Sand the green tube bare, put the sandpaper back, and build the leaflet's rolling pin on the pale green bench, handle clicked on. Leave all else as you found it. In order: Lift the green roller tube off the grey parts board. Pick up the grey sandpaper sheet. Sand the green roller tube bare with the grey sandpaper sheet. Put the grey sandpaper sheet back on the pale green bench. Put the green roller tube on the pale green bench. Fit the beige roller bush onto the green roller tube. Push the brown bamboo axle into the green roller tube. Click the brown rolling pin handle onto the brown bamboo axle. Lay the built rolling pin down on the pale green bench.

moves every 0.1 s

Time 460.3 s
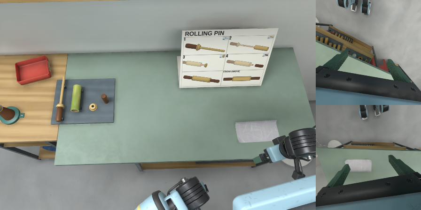C568 R603713289499600500404499471110e678679290 L524724256500600500404500471110e464687212

hold
R500498500e499502502 L500498500
R500494499e496506506 L500494500e499503505
R500488499e494506508 L500488500e499503508
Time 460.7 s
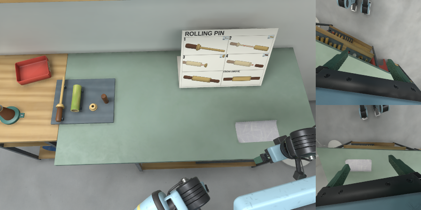C568 R603711289499600500404499471110e677680291 L524722256500600500404500471110e464687213

R500483500e493502508 L500483500e500497507
R500478500e493496506 L500478499e501491505
R500474500501500500500e492492504 L501474499501500500500e502488505
R500474499e493490503 L501475500e502487505
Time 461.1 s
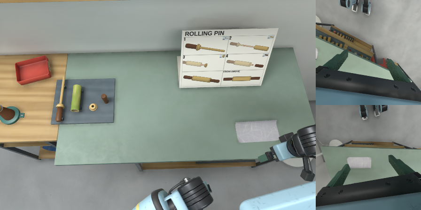C568 R604701289499600500404499471110e674679294 L524711256500600501404500471110e464684215

R499476499e494488502 L500476500e502485503
R499478500e496486500 L500478500e502483502
R500479500e497485500 L500479500e502483501
R500478500e498484499 L500478500e502483501
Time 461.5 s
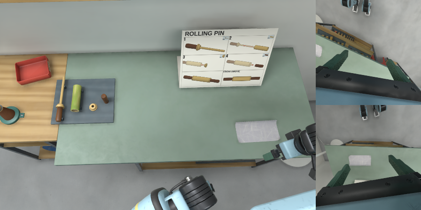C568 R603691289499600500404499471110e672673294 L524701256500600501404500470110e465677216

R500477500e498483498 L500477500e502481500
R500478499501500500500e499482497 L500478500e502482500
R500480499e500481496 L500480499e502483499
R500481500e501482496 L500481499e502484499
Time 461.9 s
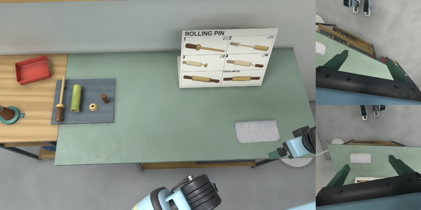C568 R604682289499600501404500471110e671665293 L524692255499600501404500471110e466670216

R500480500e501481496 L500480500501500500500e502483498
R500478500e501478494 L500478500e502481498
R500480499e502479494 L500480500e503481497
R500483499e501483494 L500483500e504483497
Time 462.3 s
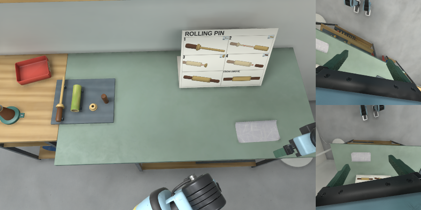C568 R604673288499600501404500471110e671656291 L524683255500600502404500470110e467662215

R500481500e501481493 L500482500e504482496
R500480501e502479491 L500481500e505482496
R500486501e502483491 L500485501499500500500e505486496
R499492502499500500500e502486491 L500491501e505489495
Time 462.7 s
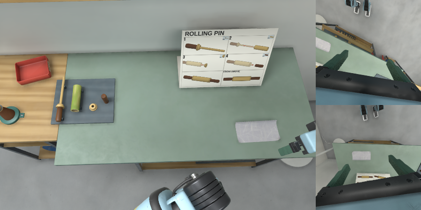C568 R604665289499600501404500471110e672647287 L524676255499600501404500471110e469655213

R499498502 L500498502499500500500e503498498
R499502502499500500500 L500502502e502505503
R500502501 L500502501e500505503
hold
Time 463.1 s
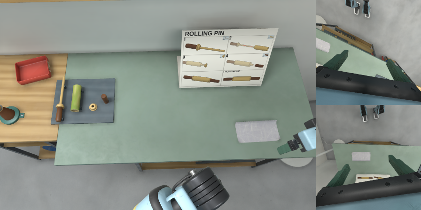C568 R603667290499600499404499471110e672646286 L524677256500600500404500471110e470655213

hold
L500498499500500500500
B501501498
B504505493
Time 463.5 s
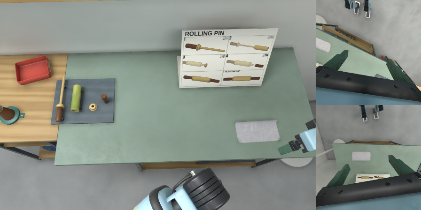C568 R604666289499600500404499472110e672646286 L524676256500600500404500471110e470655213

B508510486
L498500500 B512515479
B516519472
B520524466
